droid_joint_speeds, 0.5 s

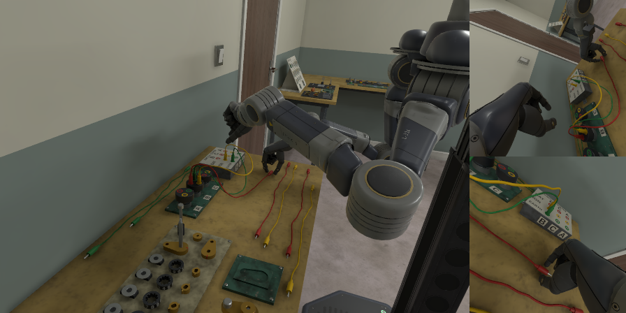R joints 0 1 -14 104 -13 -70 22, 462 -145 815, 1 0 -100, 99 -13 1, 8, tips 15 30 124, 15 64 126, 7 43 74, -10 40 66, -22 39 59. L joints 65 68 -82 103 94 -42 -61, 535 142 1036, 57 -18 -80, -15 94 -32, 8, tips 15 -31 125, 15 -64 126, 7 -43 74, -10 -40 66, -22 -39 60. Torso joints 602. Base. Camera 268 914 1333, 28 -87 -40, -94 -33 6

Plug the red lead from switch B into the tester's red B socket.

[0.00, 0.00, 0.00, 0.00, 0.00, 0.01, -0.01, 1.00, 0.001, 0.013, 0.000, 0.002, -0.017, 0.000, 0.000, 0.000, 0.000, 0.000, 0.000, 0.000, 0.000, 0.000, 0.000, 0.00, 0.00, 0.00, 0.00, 0.00, 0.00, 0.00, 0.92, 0.000, 0.000, 0.000, 0.000, 0.000, 0.000, 0.000, 0.000, 0.000, 0.000, 0.000, 0.000, 0.000, 0.000, 0.000, 0.000, 0.000, 0.000, 0.000]
